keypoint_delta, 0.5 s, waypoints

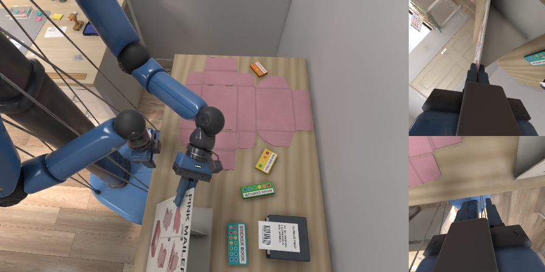R -209 737 295, 0 100 0, -6 0 -100, 40. L -94 649 137, -36 49 -80, 86 51 -8, 7. Base. Camera 1591, -5 89 45, 100 5 0

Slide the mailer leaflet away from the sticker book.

R500500500500500499500500499 L495500435492497501505504500
